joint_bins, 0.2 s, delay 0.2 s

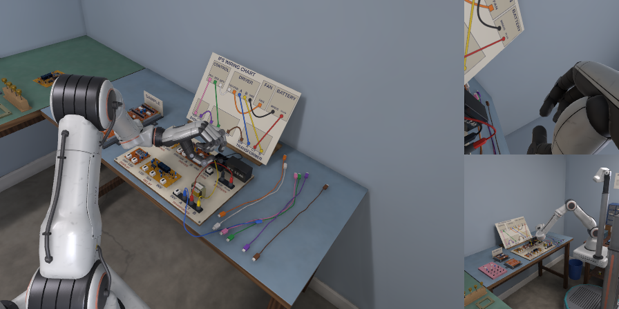R joints -41 37 105 -122 107 79, 641 125 982, 28 -78 -56, 71 -23 67, 7, tips 24 46 155, 25 87 157, 9 61 105, -14 57 94, -30 55 85. Torso joints 502. Base. Camera -9 -363 1719, 62 42 -66, 63 -77 11

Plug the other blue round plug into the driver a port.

135 128 122 139 132 141 13 128 128 128 128 128 128 128 128 128 128 128 128 128 128 128 128 128 128 128
